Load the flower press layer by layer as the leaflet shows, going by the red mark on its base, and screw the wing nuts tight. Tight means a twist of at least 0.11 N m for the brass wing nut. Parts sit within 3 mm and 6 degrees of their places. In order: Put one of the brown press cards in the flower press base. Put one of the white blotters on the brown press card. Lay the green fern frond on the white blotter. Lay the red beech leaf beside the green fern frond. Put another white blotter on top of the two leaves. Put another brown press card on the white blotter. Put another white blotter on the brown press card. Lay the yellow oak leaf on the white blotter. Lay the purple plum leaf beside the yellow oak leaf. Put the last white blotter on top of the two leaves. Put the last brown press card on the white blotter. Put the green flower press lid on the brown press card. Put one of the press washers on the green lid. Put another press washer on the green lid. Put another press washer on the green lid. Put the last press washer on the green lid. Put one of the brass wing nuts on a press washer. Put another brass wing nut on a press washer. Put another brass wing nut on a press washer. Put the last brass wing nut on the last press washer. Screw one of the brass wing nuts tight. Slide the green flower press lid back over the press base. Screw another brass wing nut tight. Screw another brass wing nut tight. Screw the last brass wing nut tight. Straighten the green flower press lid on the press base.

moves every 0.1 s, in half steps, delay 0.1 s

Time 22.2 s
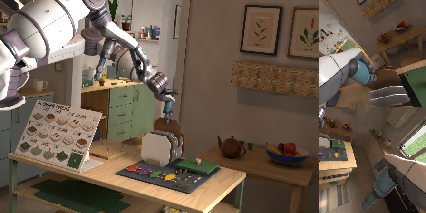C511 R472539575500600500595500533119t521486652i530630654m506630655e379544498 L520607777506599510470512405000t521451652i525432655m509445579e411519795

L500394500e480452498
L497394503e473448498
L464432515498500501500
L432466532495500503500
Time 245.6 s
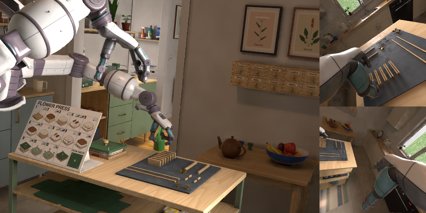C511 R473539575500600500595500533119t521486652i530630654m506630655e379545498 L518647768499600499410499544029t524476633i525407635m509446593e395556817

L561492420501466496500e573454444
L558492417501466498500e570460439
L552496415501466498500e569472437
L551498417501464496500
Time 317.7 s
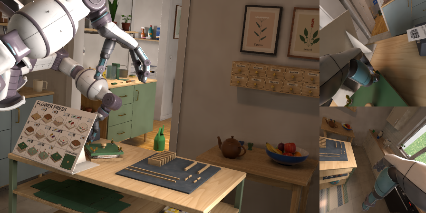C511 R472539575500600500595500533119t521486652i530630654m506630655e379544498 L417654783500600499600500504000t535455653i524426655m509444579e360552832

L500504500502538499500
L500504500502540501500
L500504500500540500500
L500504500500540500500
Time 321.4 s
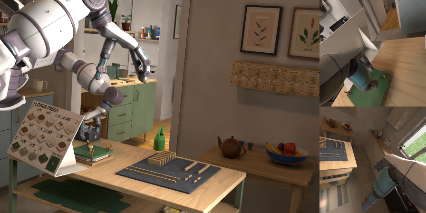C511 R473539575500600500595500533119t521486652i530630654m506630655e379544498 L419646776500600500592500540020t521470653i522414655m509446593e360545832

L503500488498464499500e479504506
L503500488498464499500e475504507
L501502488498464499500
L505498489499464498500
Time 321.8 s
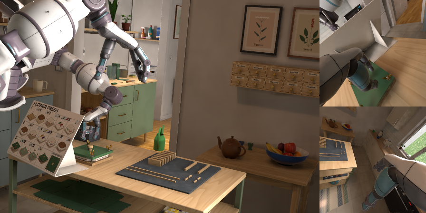C511 R473539575500600500595500533119t521486652i530630654m506630655e379544498 L420646773500600500579500561020t521470653i522414655m509446593e356545833

L501502490500464500500
L501502488500466500500
L504500487498464499500e469502507
L503500488498464499500e471500506
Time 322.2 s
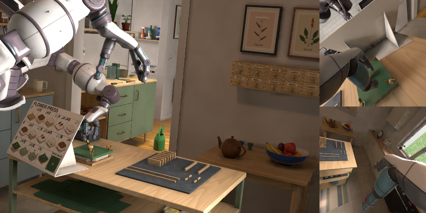C511 R473539575500600500595500533119t521486652i530630654m506630655e379544498 L421646771500600501560500580020t521470653i522414655m509446593e350547834

L503500488499464498500
L501500488498464499500e462518508
L503500488498464499500e460524507
L503500488499464498500
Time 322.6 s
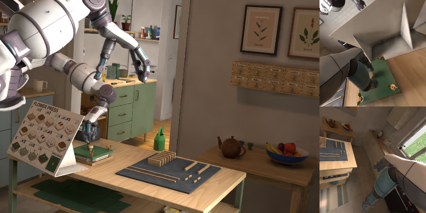C511 R473539575500600500595500533119t521486652i530630654m506630655e379545498 L422646768499600500533500595020t521470653i522414655m509446593e343550835

L503500488499464498500
L501500488498464499500
L501500488500464500500
L504500487501464498500
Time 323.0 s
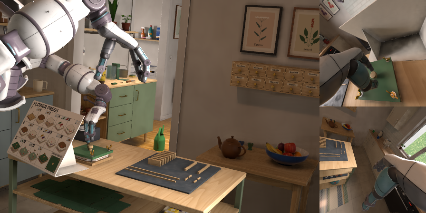C511 R473539575500600500595500533119t521486652i530630654m506630655e379545498 L422645765499600500509500600020t521470653i522414655m509446593e336551836

L503502488499464498500
L501500488498464499500
L503500488498464499500e473498500
L503500488501468498500
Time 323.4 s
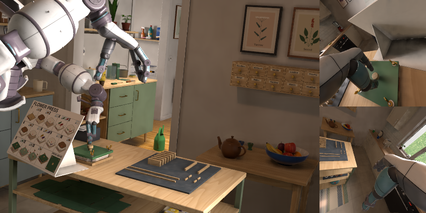C511 R472539575501600500595500533119t521486652i530630654m506630655e379545498 L423645762499600499478500598020t521470653i522414655m509446593e329552836

L502500492501480498500
hold
hold
hold
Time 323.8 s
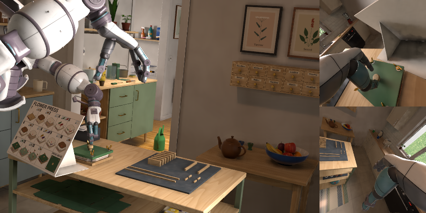C511 R473539575500600500595500533119t521486652i530630654m506630655e379545498 L424645761500600500469500595020t521470653i522414655m509446593e327552836

Lt500501500i500498500m500500501
Lt500510502i501490502m499499514
Lt500524502i505472502m498488538
Lt500537500i507467501m497448557
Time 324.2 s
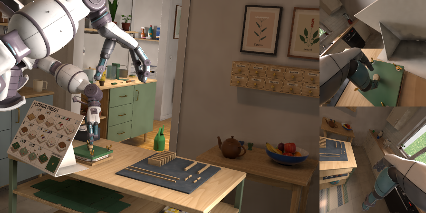C511 R473539575501600500595500533119t521486652i530630654m506630655e379545498 L424645761500600499470500595035t521480655i524402657m508445608e327552836

Lt501530498i508471498m500431547
Lt501522496i507484497m502443523
Li505491498m503467504
Lm502486499
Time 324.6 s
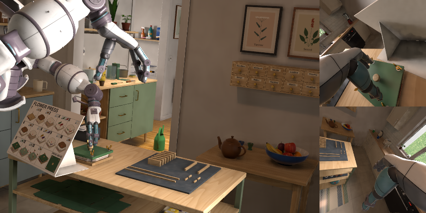C511 R473539575500600500595500533119t521486652i530630654m506630655e379545498 L424645761500600499470500595115t522512652i533375655m508377655e327552836

hold
hold
Lm500499500
hold
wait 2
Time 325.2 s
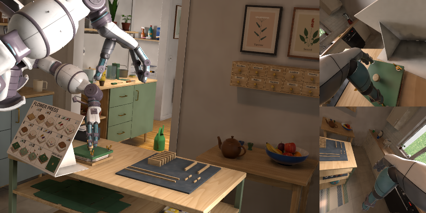C511 R473539575500600500595500533119t521486652i530630654m506630655e379545498 L424645761500600499470500595119t522513652i534370654m509370654e327552836

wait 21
Lt500490502i500506501m500504500
Lt500487502i500510501m500507500
Lt500485501i500512500m500510500
Lt499487500i500511500m500511500
Lt499489500i500510500m500511500
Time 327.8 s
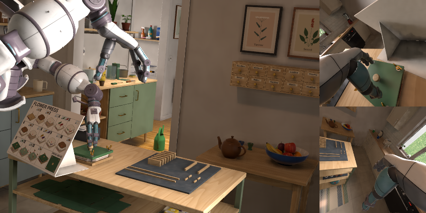C511 R473539575500600500595500533119t521486652i530630654m506630655e379545498 L424645761500600499470500595096t522498653i534384654m509380654e327552836

Lt499489500i500510500m500511500
Lt500489500i500511500m500511500
Lt500489500i500511500m500511500
Lt500489500i500511500m500511500
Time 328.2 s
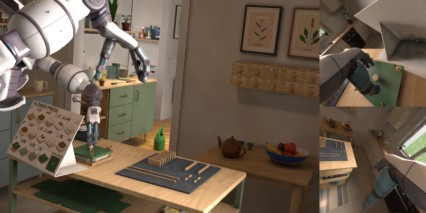C511 R473539575500600500595500533119t521486652i530630654m506630655e379545498 L424645761500600499470500595069t521485653i534397654m509393654e327552836

Lt500491500i500511500m500512500
Lt500492500i500512500m500512500
Lt500492500i500511500m500512500
Lt500493500i500505500m500511500
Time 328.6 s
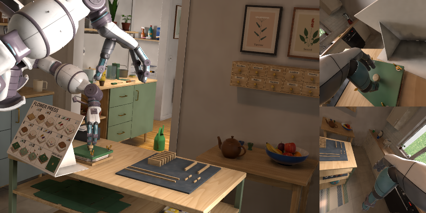C511 R473539575500600500595500533119t521486652i530630654m506630655e379545498 L424645761500600499470500595045t521474653i534411655m509408654e327552836

Lt500498500i500504500m500505500
Lt500498500m500503500
Lt501497500i500503500
Lt501500500i500501500
Lt500499500
hold
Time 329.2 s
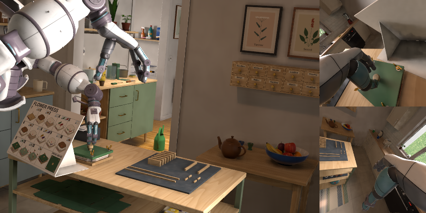C511 R473539575500600500595500533119t521486652i530630654m506630655e379545498 L424645761500600499470500595034t521470653i534415654m509414654e327552836

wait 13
L500502500
L500508500
L500514500
L500516500
L500516500
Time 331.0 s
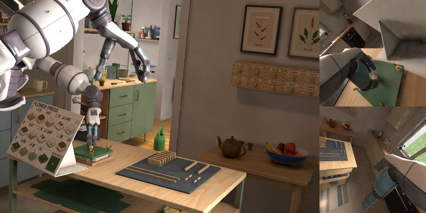C511 R473539575500600500595500533119t521486652i530630654m506630655e379545498 L424648761500600499470500595034t521470653i534415654m509414654e328553836

L500514500
L498514499
L498514499
L500516500
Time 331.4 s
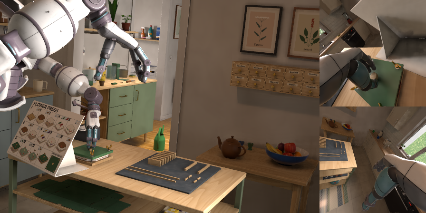C511 R473539575501600500595500533119t521486652i530630654m506630655e379545498 L423652761500600499469500595034t521470653i534415654m509414654e329554836

L502516501e504514499
L500512500e496514501
hold
hold
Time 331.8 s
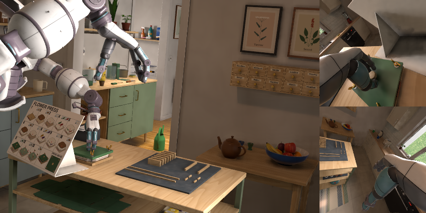C511 R473539575501600500595500533119t521486652i530630654m506630655e379544498 L424654761500600499469500595034t521470653i534415654m509414654e329556836

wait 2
Lt500497500i500503500m500503500
Lt500495500i500505500m500505500
Lt500495500
Lt500495500i500505500m500505500
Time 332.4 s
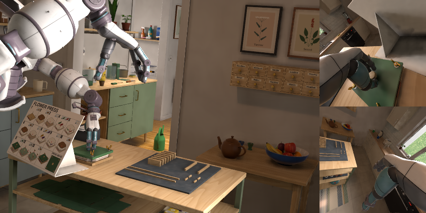C511 R473539575500600500595500533119t521486652i530630654m506630655e379544498 L423654761500600499469500595027t521466653i534419655m509418654e329556836

Lt500501500i500505500m500505500
Li500505500
Li500502500m500499500
Lt501489498i499502499m500503499
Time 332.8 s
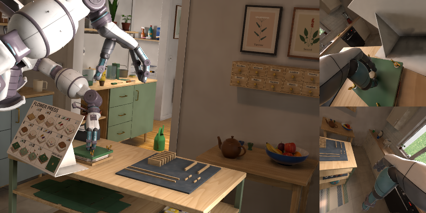C511 R473539575500600500595500533119t521486652i530630654m506630655e379544498 L423653761500600499469500595025t521467654i534424655m509421655e329556836

Lt502478494i499506498m500507497
Lt502477493i499507497m500509496
Lt501482495
Lt501482495i498508497
Lm499509497
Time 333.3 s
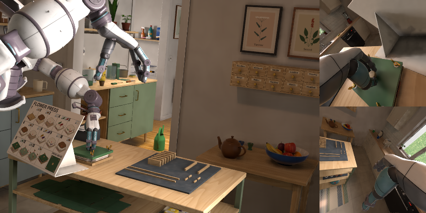C511 R473539575500600500595500533119t521486652i530630654m506630655e379544498 L423654761500600499469500595020t521463653i533424654m509421654e329556836

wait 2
L505500510
L513500520
L515500525t502481495i499509498
L515500525500498500500t502479494i499510497m500511496
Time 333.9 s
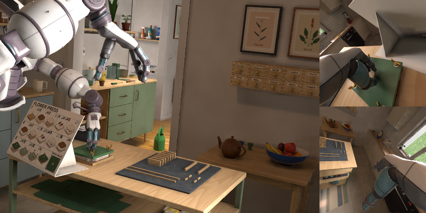C511 R472539575501600500595500533119t521486652i530630654m506630655e379544498 L425654765500600499470501595020t521463653i533423654m509421654e329556836

L514500523500492500500t502481494m500510496
L514500525502484501500t502480494m500511496
L512500522502478501500t502481494
L513500520501474498500t502480494
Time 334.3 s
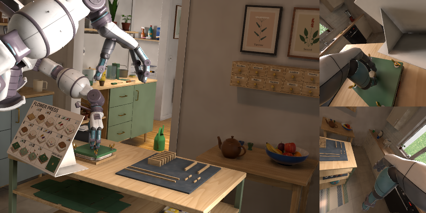C511 R473539575500600500595500533119t521486652i530630654m506630655e379544498 L428654769499600500462500593020t521462653i534424654m509421654e327556836

L511500520501472498500t503477493i498511497m499513495
L509500517500470500500t504476492
L509500517500470500500m499514494
L509500517500470500500
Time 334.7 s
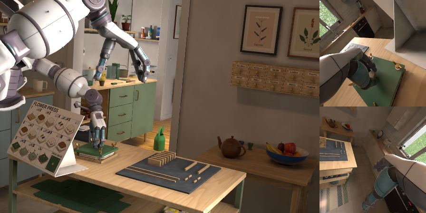C511 R472539575501600500595500533119t521486652i530630654m506630655e379544498 L430654773499600499443500582019t519462653i534425654m509421655e322556836

L510500515501472498500e484494499
L508500515502472499500
L508500515502470501500
L506500514500470500500t507476493
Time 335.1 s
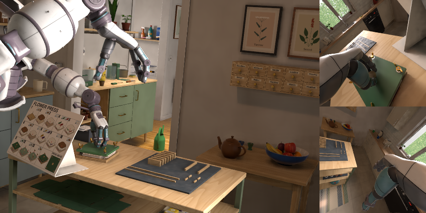C511 R473539575500600500595500533119t521486652i530630654m506630655e379544498 L432653776499600500425500567019t518462653i534425654m510420655e319556836

L508500515501470498500
L508500515501470498500t509476492
L508500515500470500500
L508500515500470500500
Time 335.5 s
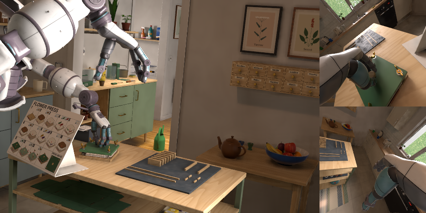C511 R472539575501600500595500533119t521486652i530630654m506630655e379544498 L434653779500600499413500549019t518462653i534426654m510419655e316556836

L508500515500470500500m498517493
L506500514501470498500
L506500514502470499500
L507500512502470501500
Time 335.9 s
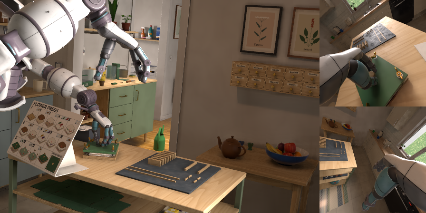C511 R473539575500600500595500533119t521486652i530630654m506630655e379544498 L435653782500600499405500532016t525460652i534428653m509419655e315557836

L509500513500470500500t500480493i498505498
L508500515501470498500t496485495i499502499m500517493
L506500514500472500500t494492498m500509497
L505500512500472500500t496493498i500504499m500500501e508498500
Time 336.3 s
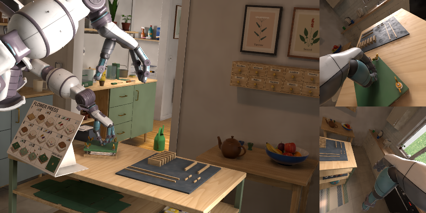C511 R473539575500600500595500533119t521486652i530630654m506630655e379545498 L437653785500600499401500510000t526446648i532431652m508435649e315558836

L507500512502472501500t498495499e512496501
L509500513502472499500t498493498i499506499m500502501e512498501
L509500513501472498500t498491497i499508498m500504500
L504502514500472500500t495510505i501498502m501495504
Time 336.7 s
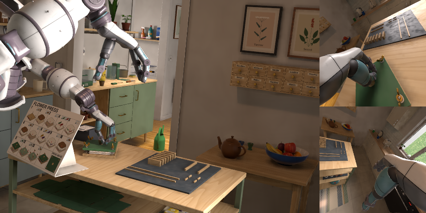C511 R472539575500600500595500533119t521486652i530630654m506630655e379544498 L438653787500600500401500489000t526445649i533430653m508434651e318558836

L503502509t495508504i501501501m501498503
Lt495506504i501503501m501499503
L498502501t497501502i500505500m500503501
L500500500500500500500i500505500m500504500
